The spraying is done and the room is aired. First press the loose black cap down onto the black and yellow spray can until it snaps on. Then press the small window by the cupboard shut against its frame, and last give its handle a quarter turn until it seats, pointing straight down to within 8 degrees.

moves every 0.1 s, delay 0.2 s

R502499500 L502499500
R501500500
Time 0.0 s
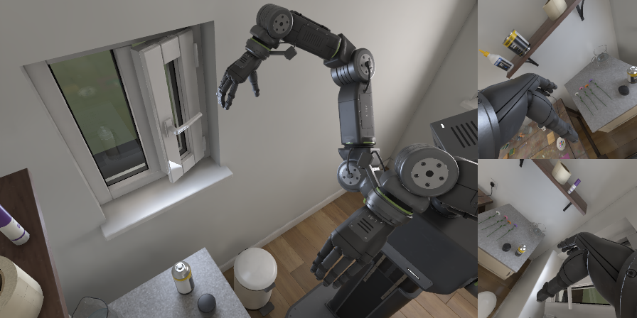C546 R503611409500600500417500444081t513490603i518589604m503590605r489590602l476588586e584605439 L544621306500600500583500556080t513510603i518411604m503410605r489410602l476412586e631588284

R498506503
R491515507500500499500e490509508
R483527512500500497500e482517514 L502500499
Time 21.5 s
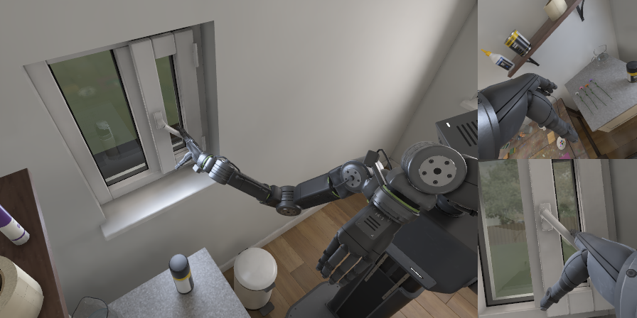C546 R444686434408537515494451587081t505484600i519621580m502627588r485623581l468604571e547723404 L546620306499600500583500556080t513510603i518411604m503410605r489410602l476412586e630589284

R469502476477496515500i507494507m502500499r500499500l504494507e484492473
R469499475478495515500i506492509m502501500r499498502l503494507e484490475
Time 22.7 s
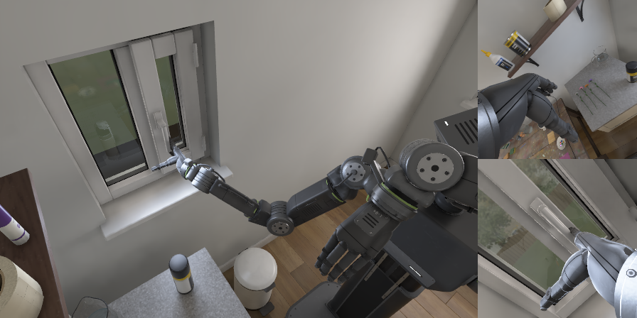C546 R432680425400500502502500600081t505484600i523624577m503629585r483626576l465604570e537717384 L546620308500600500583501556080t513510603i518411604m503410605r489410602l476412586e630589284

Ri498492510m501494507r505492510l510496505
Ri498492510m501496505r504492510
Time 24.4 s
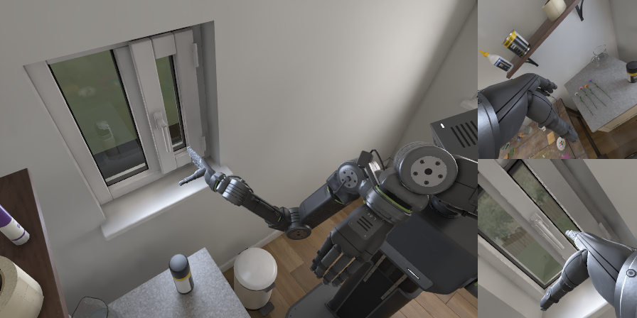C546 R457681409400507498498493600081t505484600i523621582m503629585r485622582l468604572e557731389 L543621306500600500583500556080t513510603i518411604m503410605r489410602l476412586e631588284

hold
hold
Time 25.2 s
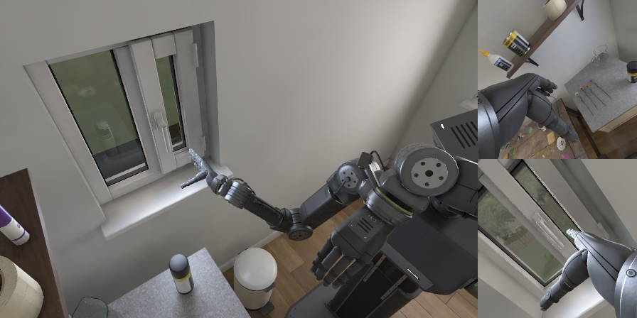C546 R457681408400507498497493600081t505484600i522622580m503631584r485622582l468604572e558731389 L544621306500600500583500556080t513510603i518411604m503410605r489410602l476412586e631588284

hold
hold
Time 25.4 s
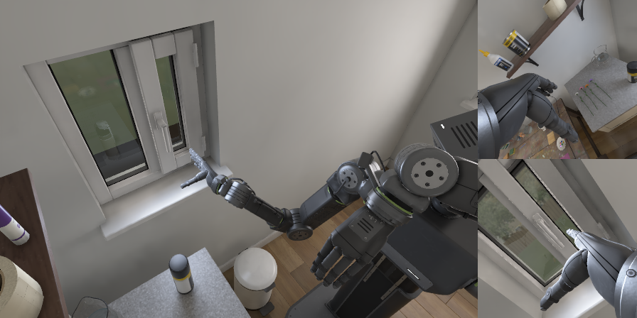C546 R457681408400507498497493600081t505484600i522622580m503631584r485622582l468604572e558731389 L544621306500600500583500556080t513510603i518411604m503410605r489410602l476412586e631588284

hold
hold
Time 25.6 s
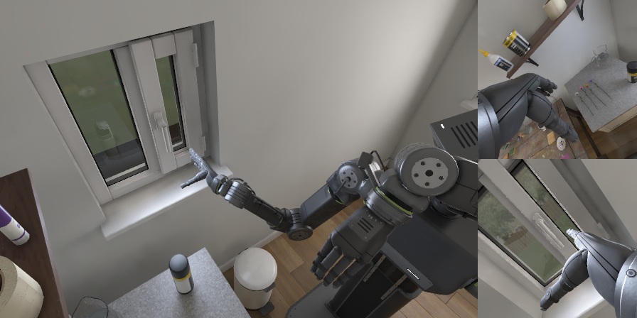C546 R457681408400507498497493600081t505484600i522622580m503631584r485622582l468604572e558731389 L544621306500600500583500556080t513510603i518411604m503410605r489410602l476412586e631588284

hold
hold
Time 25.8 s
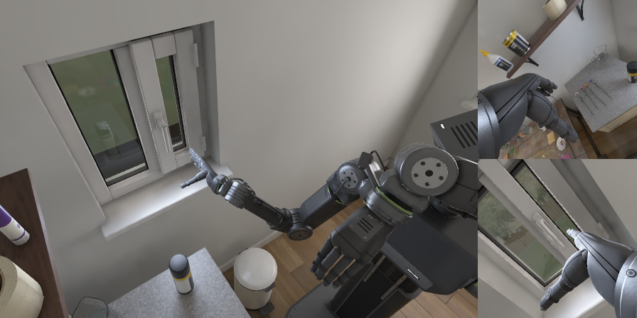C546 R457681408400507498497493600081t505484600i522622580m503631584r485622582l468604572e558731389 L544621306500600500583500556080t513510603i518411604m503410605r489410602l476412586e631588284

done
